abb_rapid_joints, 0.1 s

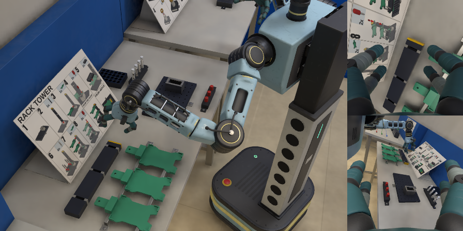R joints 10 14 13 137 -68 96 -147, 299 -90 337, -12 99 -9, 89 15 43, 112, tips 19 -66 131, 19 66 131, -19 66 131, -19 -66 131. L joints -47 48 70 108 74 -83 21, 319 609 156, 47 7 -88, -63 -67 -39, 62, tips 19 40 131, 19 -39 131, -19 -39 131, -19 39 131. Torso joints 619. Base. Camera -487 1135 1117, 50 -51 -70, -70 -71 0
T_ROB_R: MoveAbsJ [9.9,14.1,13.2,137.3,-67.8,96.2,-147.1], vmax, fine, tool0;
T_ROB_R: g_MoveTo 111.7;
T_ROB_R: Set_thumb [18.6,-65.9,131.2];
T_ROB_R: Set_index [18.6,65.7,131.2];
T_ROB_R: Set_middle [-18.6,65.7,131.2];
T_ROB_R: Set_ring [-18.6,-65.7,131.2];
T_ROB_L: MoveAbsJ [-47.2,48.5,70.2,108.4,74.4,-83.3,21.4], vmax, fine, tool0;
T_ROB_L: g_MoveTo 62.1;
T_ROB_L: Set_thumb [18.6,39.6,131.2];
T_ROB_L: Set_index [18.6,-38.7,130.8];
T_ROB_L: Set_middle [-18.6,-38.7,130.8];
T_ROB_L: Set_ring [-18.6,38.8,130.8];
Set_torso [619.2];
Set_base [0.0,0.0,0.0];

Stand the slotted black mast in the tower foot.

T_ROB_R: MoveAbsJ [9.8,14.1,13.1,137.2,-67.8,96.3,-147.3], vmax, fine, tool0;
T_ROB_L: MoveAbsJ [-47.4,59.1,64.2,95.1,67.7,-87.0,12.8], vmax, fine, tool0;
T_ROB_L: g_MoveTo 63.2;
T_ROB_L: Set_thumb [18.6,40.0,131.2];
T_ROB_L: Set_index [18.6,-39.7,130.8];
T_ROB_L: Set_middle [-18.6,-39.7,130.8];
T_ROB_L: Set_ring [-18.6,39.7,130.8];
Set_base [-0.1,-0.1,0.0];
